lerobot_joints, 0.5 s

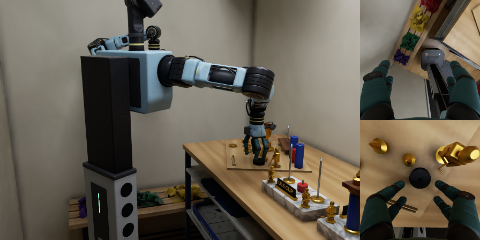R joints 71 82 -96 115 -103 69 -26, 377 -363 55, 0 0 -100, -48 -88 0, 58, tips 19 -37 131, 19 37 131, -19 37 131, -19 -37 131. L joints 117 66 -90 122 -67 105 -32, 368 241 343, 0 0 -100, 0 -100 0, 112, tips 19 66 131, 19 -66 131, -19 -66 131, -19 66 131. Torso joints 786. Base. Camera -836 -1069 534, 71 67 -23, 68 -73 -1
{"right_j1.pos": 70.9, "right_j2.pos": 82.4, "right_j3.pos": -95.5, "right_j4.pos": 115.2, "right_j5.pos": -103.4, "right_j6.pos": 69.1, "right_j7.pos": -26.1, "right_grip.pos": 52, "right_thumb_x.pos": 18.7, "right_thumb_y.pos": -37.0, "right_thumb_z.pos": 130.9, "right_index_x.pos": 18.6, "right_index_y.pos": 36.8, "right_index_z.pos": 130.9, "right_middle_x.pos": -18.6, "right_middle_y.pos": 36.9, "right_middle_z.pos": 130.6, "right_ring_x.pos": -18.6, "right_ring_y.pos": -36.9, "right_ring_z.pos": 130.9, "left_j1.pos": 116.9, "left_j2.pos": 66.5, "left_j3.pos": -90.1, "left_j4.pos": 121.9, "left_j5.pos": -67.4, "left_j6.pos": 104.8, "left_j7.pos": -31.6, "left_grip.pos": 100, "left_thumb_x.pos": 18.6, "left_thumb_y.pos": 66.1, "left_thumb_z.pos": 131.0, "left_index_x.pos": 18.6, "left_index_y.pos": -66.1, "left_index_z.pos": 131.1, "left_middle_x.pos": -18.6, "left_middle_y.pos": -66.1, "left_middle_z.pos": 131.1, "left_ring_x.pos": -18.6, "left_ring_y.pos": 66.1, "left_ring_z.pos": 131.0, "t1.pos": 786.2, "forward.pos": 0.0, "left.pos": 0.0, "turn_left.pos": 0.0}

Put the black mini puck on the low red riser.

{"right_j1.pos": 69.1, "right_j2.pos": 81.1, "right_j3.pos": -96.5, "right_j4.pos": 113.4, "right_j5.pos": -104.6, "right_j6.pos": 66.3, "right_j7.pos": -26.2, "right_grip.pos": 52, "right_thumb_x.pos": 18.7, "right_thumb_y.pos": -37.2, "right_thumb_z.pos": 131.0, "right_index_x.pos": 18.6, "right_index_y.pos": 36.9, "right_index_z.pos": 130.7, "right_middle_x.pos": -18.6, "right_middle_y.pos": 37.3, "right_middle_z.pos": 130.6, "right_ring_x.pos": -18.6, "right_ring_y.pos": -37.4, "right_ring_z.pos": 130.8, "left_j1.pos": 116.8, "left_j2.pos": 66.4, "left_j3.pos": -90.1, "left_j4.pos": 121.8, "left_j5.pos": -67.5, "left_j6.pos": 104.7, "left_j7.pos": -31.6, "left_grip.pos": 100, "left_thumb_x.pos": 18.6, "left_thumb_y.pos": 66.1, "left_thumb_z.pos": 131.0, "left_index_x.pos": 18.6, "left_index_y.pos": -66.1, "left_index_z.pos": 131.1, "left_middle_x.pos": -18.6, "left_middle_y.pos": -66.1, "left_middle_z.pos": 131.1, "left_ring_x.pos": -18.6, "left_ring_y.pos": 66.1, "left_ring_z.pos": 131.0, "t1.pos": 786.2, "forward.pos": 0.0, "left.pos": -0.1, "turn_left.pos": 0.0}
